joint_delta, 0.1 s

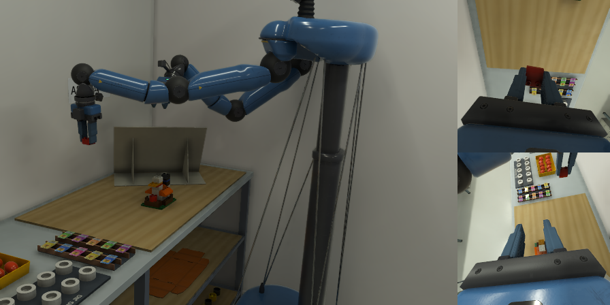R joints -38 48 86 37 -96 145, 509 295 423, 0 76 -65, 100 0 0, 37. L joints 32 69 35 4 -107 53, 642 555 316, -1 -9 -100, -99 11 0, 30. Torso joints 749. Base. Camera -332 1851 690, 32 -91 -25, -94 -34 6

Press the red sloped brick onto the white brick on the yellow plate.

R501495502500503497500 L500500492500507500470 T523 B500500500
